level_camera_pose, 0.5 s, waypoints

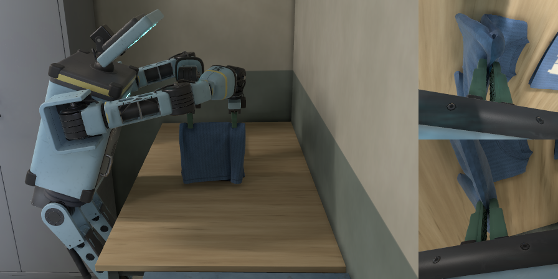R 84 572 1740, 0 98 18, 3 -18 98, 6. L -92 570 1743, 0 99 15, 4 -15 99, 7. Base. Camera 831, -1 34 94, 100 3 0
R521643685500598518503482598006 L477643686500599515504485599007 B500500500

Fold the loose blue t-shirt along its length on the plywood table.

R521642685501598520483480597004 L477641686501598518511483598005 B499500500
